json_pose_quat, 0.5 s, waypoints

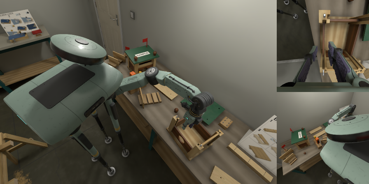R 265 -591 244, -1 -1 -100, 89 -45 -1, 32. Base. Camera -179 -542 957, 54 36 -76, 56 -83 0
{"arm": {"position": [0.265, -0.591, 0.244], "rotation": [0.001, -0.853, -0.522, 0.007], "gripper": 0.032}, "base": [0.000, 0.000, 0.000]}

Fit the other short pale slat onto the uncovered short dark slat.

{"arm": {"position": [0.344, -0.417, 0.261], "rotation": [0.000, -0.831, -0.557, 0.004]}}
